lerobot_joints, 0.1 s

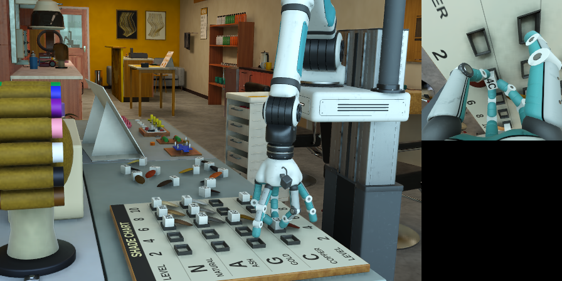R joints -58 44 113 0 23 121, 308 394 40, 0 0 -100, 44 -90 0, 23, tips 0 -19 143, 89 -29 145, 10 14 143, -13 19 145, -89 -29 145. Torso joints 835. Base. Camera 684 1479 433, -19 -96 -18, -98 19 2
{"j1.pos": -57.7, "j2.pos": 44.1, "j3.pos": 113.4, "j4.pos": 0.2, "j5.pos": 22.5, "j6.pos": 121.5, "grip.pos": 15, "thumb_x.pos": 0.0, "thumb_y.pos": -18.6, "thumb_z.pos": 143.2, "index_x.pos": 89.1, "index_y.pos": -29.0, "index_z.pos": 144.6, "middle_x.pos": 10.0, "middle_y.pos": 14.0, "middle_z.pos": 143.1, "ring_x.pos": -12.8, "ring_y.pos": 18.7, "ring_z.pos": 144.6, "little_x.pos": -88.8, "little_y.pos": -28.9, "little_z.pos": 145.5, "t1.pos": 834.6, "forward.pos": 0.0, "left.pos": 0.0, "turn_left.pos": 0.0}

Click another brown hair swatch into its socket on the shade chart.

{"j1.pos": -57.7, "j2.pos": 43.6, "j3.pos": 114.1, "j4.pos": 0.3, "j5.pos": 22.3, "j6.pos": 121.4, "grip.pos": 5, "thumb_x.pos": 0.0, "thumb_y.pos": 6.3, "thumb_z.pos": 126.3, "index_x.pos": 88.6, "index_y.pos": -28.9, "index_z.pos": 144.9, "middle_x.pos": -2.8, "middle_y.pos": -3.1, "middle_z.pos": 130.4, "ring_x.pos": 3.1, "ring_y.pos": -4.3, "ring_z.pos": 129.1, "little_x.pos": -88.4, "little_y.pos": -28.9, "little_z.pos": 145.5, "t1.pos": 834.0, "forward.pos": 0.0, "left.pos": 0.1, "turn_left.pos": 0.0}
